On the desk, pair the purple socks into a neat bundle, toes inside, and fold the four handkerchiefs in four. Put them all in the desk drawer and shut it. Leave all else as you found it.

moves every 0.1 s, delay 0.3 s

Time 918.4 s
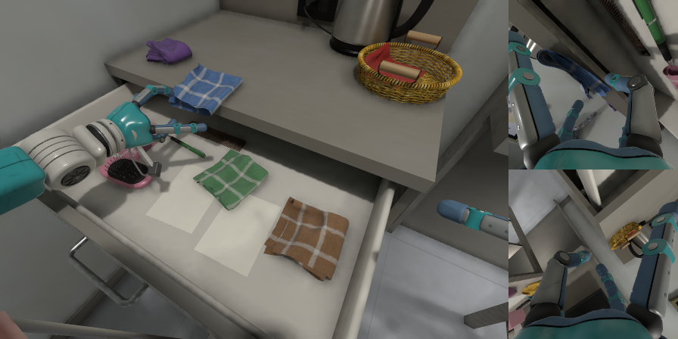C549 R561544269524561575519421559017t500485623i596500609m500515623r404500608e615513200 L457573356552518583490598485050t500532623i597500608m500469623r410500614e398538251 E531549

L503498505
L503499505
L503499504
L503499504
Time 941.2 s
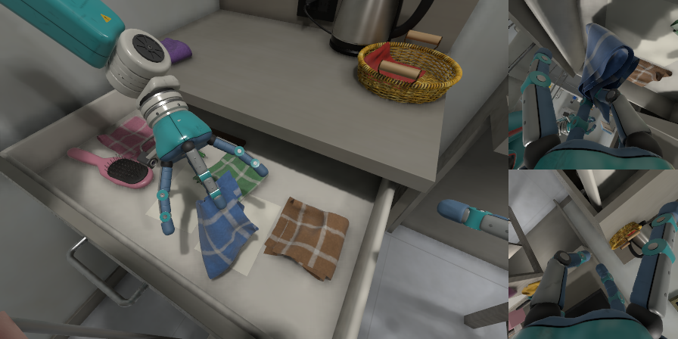C549 R561544269524562575519421559017t500485623i596500609m500515623r404500608e615513200 L488570298551558436482580558000t500504624i575500622m500492628r424500622e411487330 E531549

L500496498500502499500
L500498499
hold
hold
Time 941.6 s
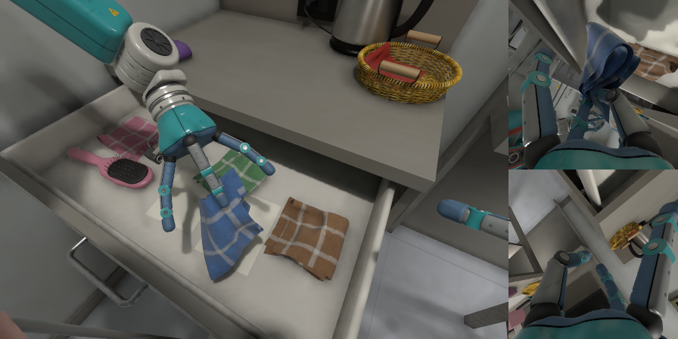C549 R561544269524562575519421559017t500485623i596500609m500515623r404500608e615513200 L490567297548555432489581557000t500504624i575500622m500492628r424500622e412487330 E531549

hold
hold
hold
hold
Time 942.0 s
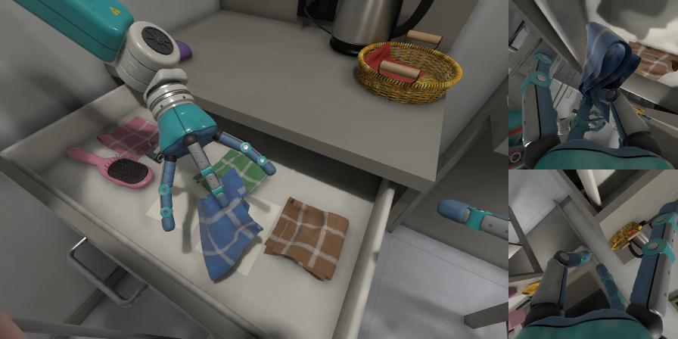C549 R561544269524562575519421559017t500485623i596500609m500515623r404500608e615513200 L490566297548555431490581557000t500504624i575500622m500492628r424500622e412487330 E531549

hold
hold
L499501500
L498503500
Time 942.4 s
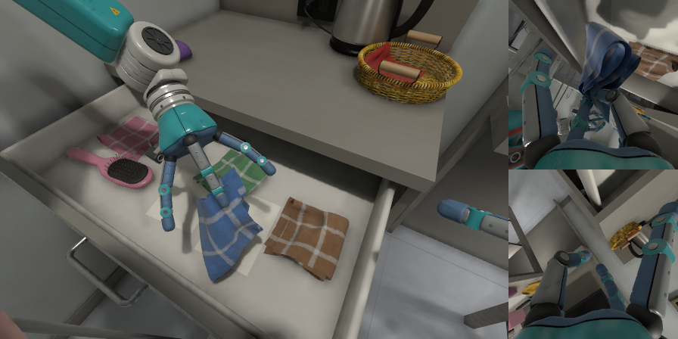C549 R561544269524562575519421559017t500485623i596500609m500515623r404500608e615513200 L490567297548555431490581557000t500504624i575500622m500492628r424500622e412487330 E531549

L498503500
L499504501499499500500
L499504501
L499504501
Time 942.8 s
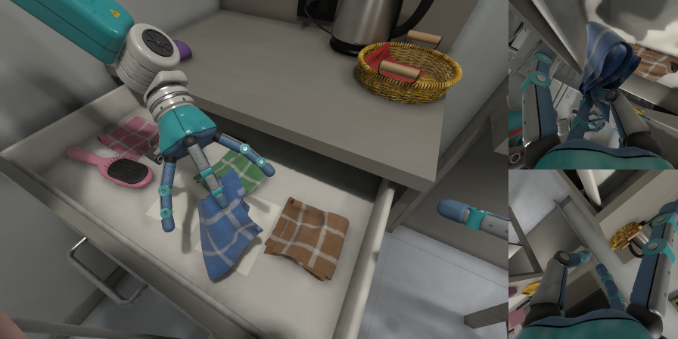C549 R561544269524562575519421559017t500485623i596500609m500515623r404500608e615513200 L489567297548555431490581557000t500504624i575500622m500492628r424500622e412487330 E531549

L499504502500500501500
L499504501
L499504501
L500504501500499500500
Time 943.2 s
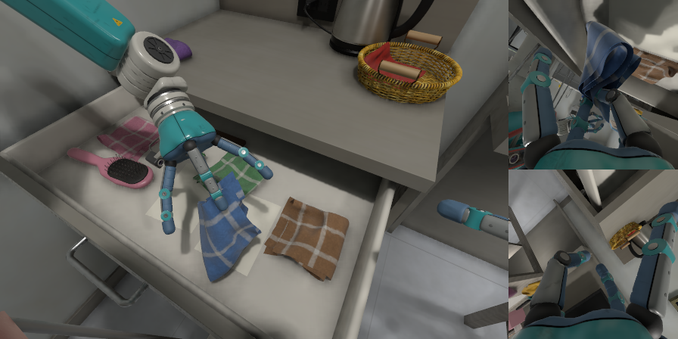C549 R561544269524562575519421559017t500485623i596500609m500515623r404500608e615513200 L489570297548554431489582556000t500504624i575500622m500492628r424500622e412489330 E531549

L500504501500499501500
L501504501500499501500
L501503502500499501500
L501503502501499501500
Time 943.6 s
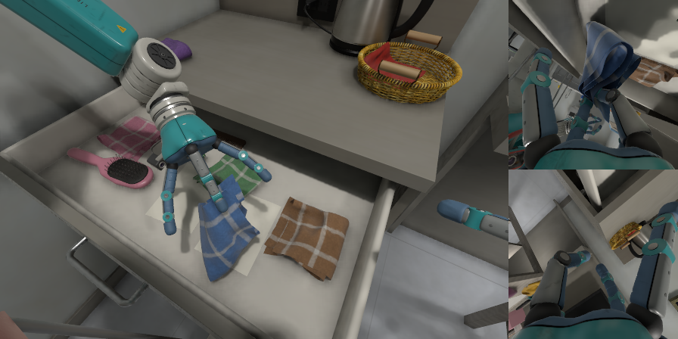C549 R561544269524562575519421559017t500485623i596500609m500515623r404500608e615513200 L489572298548554431488582556000t500504624i575500622m500492628r424500622e413491329 E531549

L501503503501499501500
L502503503
L502503502500499501500
L501503503500498501500
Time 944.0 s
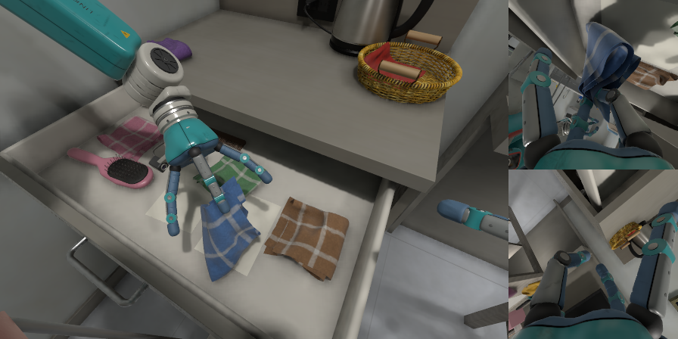C549 R561544269524562575519421559017t500485623i596500609m500515623r404500608e615513200 L489574299548555432486581556000t500504624i575500622m500492628r424500622e414492329 E531549

L501503503
L502503502
L502503502501499501500
L501503503501498501500
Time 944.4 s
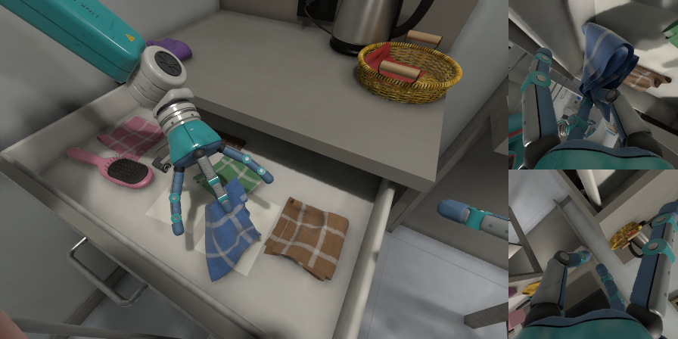C549 R561544269524562575519421559017t500485623i596500609m500515623r404500608e615513200 L490576300549556433484581556000t500504624i575500622m500492628r424500622e415493329 E531549

L501504502500498501500
L501504502500498502500
L501504502501498502500
L500504501501497502500
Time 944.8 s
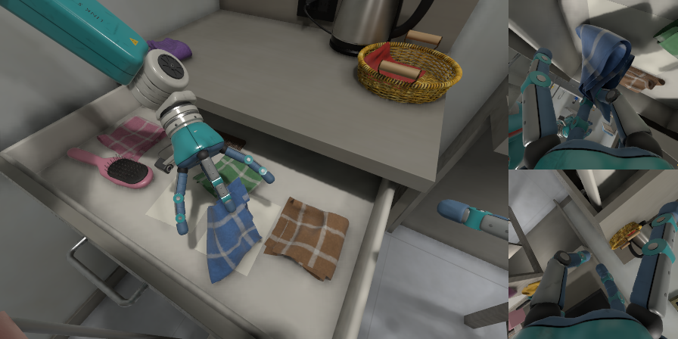C549 R561544269524562575519421559017t500485623i596500609m500515623r404500608e615513200 L491578302550557435482581556000t500504624i575500622m500492628r424500622e416494329 E531549

L500504500500497502500
L500503501500497501500
L500503501501498501500
L500502501501498501500
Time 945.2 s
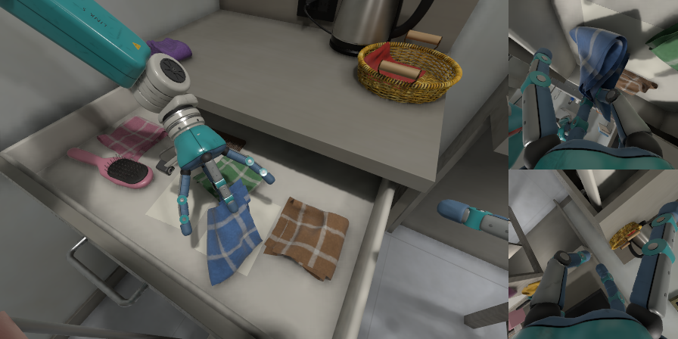C549 R561544269524562575519421559017t500485623i596500609m500515623r404500608e615513200 L491580303550559436478580556000t500504624i575500622m500492628r424500622e417495329 E531549

L500500500500499501500
hold
hold
hold
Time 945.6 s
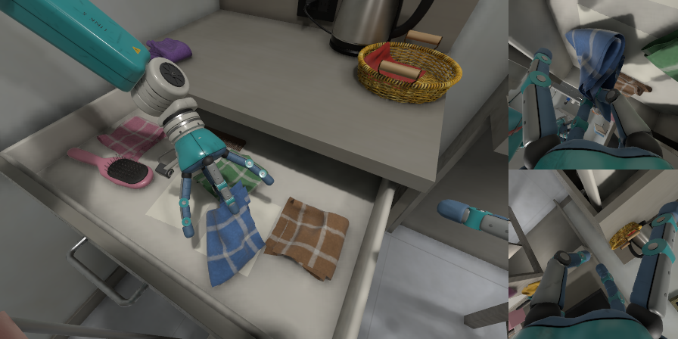C549 R561544269524562575519421559017t500485623i596500609m500515623r404500608e615513200 L492582304552560439474579556000t500504624i575500622m500492628r424500622e417496329 E531549

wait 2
L498499500500499500500
L496499501501498500500
L495499501501497501500
L495499501500497501500
L495499502500497501500
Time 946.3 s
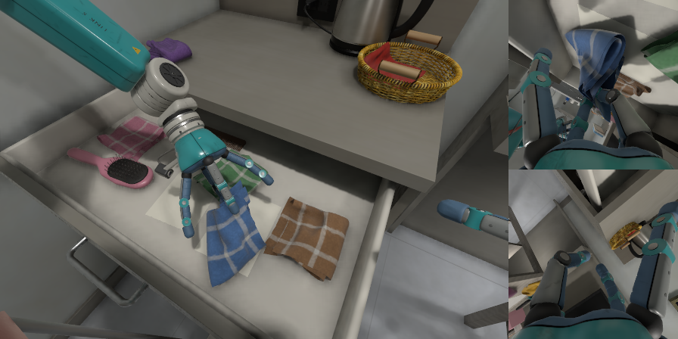C549 R561544269524562575519421559017t500485623i596500609m500515623r404500608e615513200 L491582304552560439473579555000t500504624i575500622m500492628r424500622e416496329 E531549

L494499502501497501500
L494500501501497501500
L495500501501497501500
L495499502501497501500
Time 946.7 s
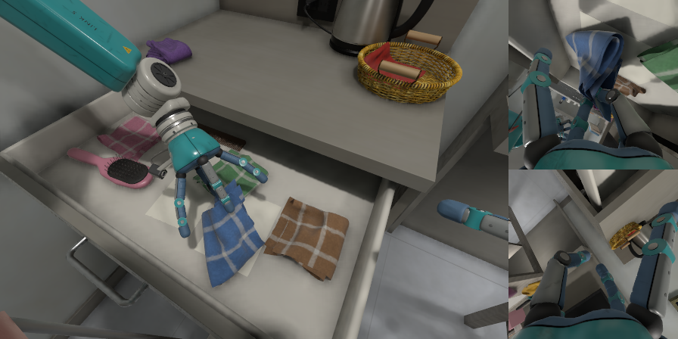C549 R561544269524562575519421559017t500485623i596500609m500515623r404500608e615513200 L489582305553561442470578554000t500504624i575500622m500492628r424500622e414495328 E531549

L495499502501498501500
L495499502501497501500
L495499502501497501500
L494500502500498501500
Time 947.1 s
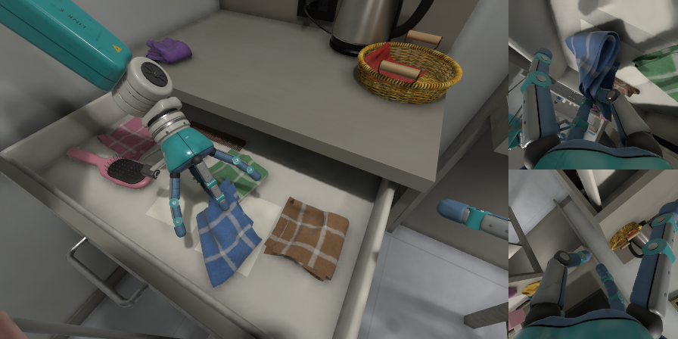C549 R561544269524562575519421559017t500485623i596500609m500515623r404500608e615513200 L487583306555563445466577554000t500504624i575500622m500492628r424500622e411493328 E531549

L495500502501498501500
L495499502501497501500
L495499501501498501500
L495500501501498501500
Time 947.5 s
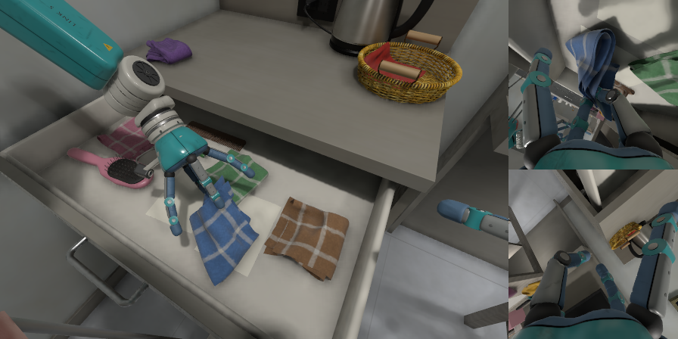C549 R561544269524562575519421559017t500485623i596500609m500515623r404500608e615513200 L485583307556564448463576554000t500504624i575500622m500492628r424500622e409492328 E531549

L495500502501498501500
L494500502501498501500
L495500502501498501500
L495500502501498501500
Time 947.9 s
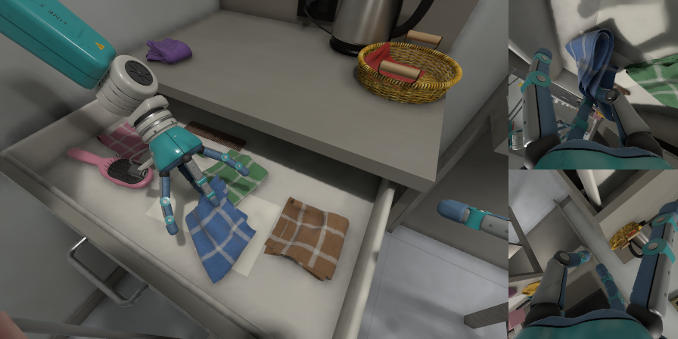C549 R561544269524562575519421559017t500485623i596500609m500515623r404500608e615513200 L483583308557566451460574553000t500504624i575500622m500492628r424500622e408491327 E531549

L495500502501497502500
L495500502
L496499502501498501500
hold
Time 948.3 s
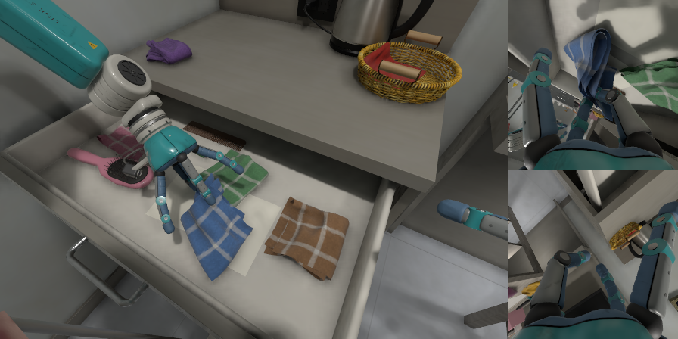C549 R561544269524562575519421559017t500485623i596500609m500515623r404500608e615513200 L481584309557568454457573553000t500504624i575500622m500492628r424500622e406491327 E531549

L499499500
hold
hold
hold
